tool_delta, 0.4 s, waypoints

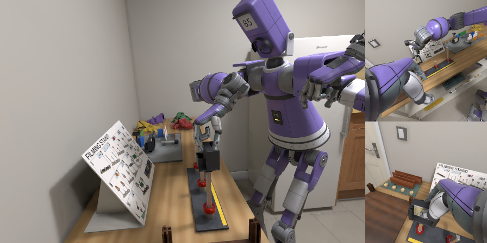R 61 230 551, 0 91 -41, -100 -2 -3, 9, tips 14 31 124, 15 66 125, 7 44 63, -10 42 56. L 381 120 569, 1 97 25, 100 0 -6, 29, tips 15 -16 124, 15 -78 125, 7 -43 74, -10 -40 66. Base. Camera 1283, -2 25 97, 100 6 0

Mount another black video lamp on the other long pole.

R500500500501501499506t500495500i500502500m500500506r500499505 L500500500500500500501t499501500i500500500m500500499r500500499 B500500500
